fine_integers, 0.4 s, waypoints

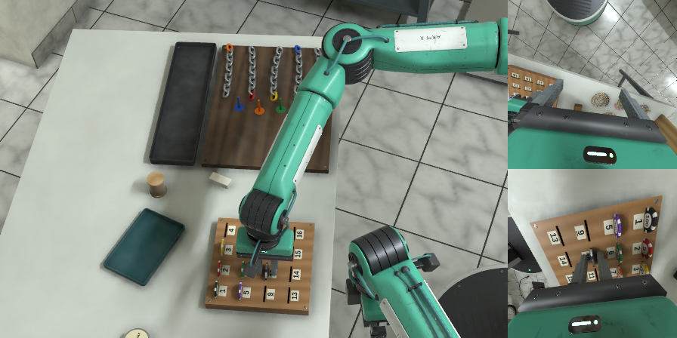R 668 2 41, 1 0 -100, 99 -17 1, 20. L 495 217 219, 0 0 -100, 0 100 0, 110. Camera 665 837 1476, 1 -61 -79, -100 6 -6
66790,181,4134,23957,20228,55,2001,49465,21740,21913,5,-31391,9,11000

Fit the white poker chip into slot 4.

66828,159,4149,23988,20252,-25,0,49423,21740,21936,6,-31395,-4,11000
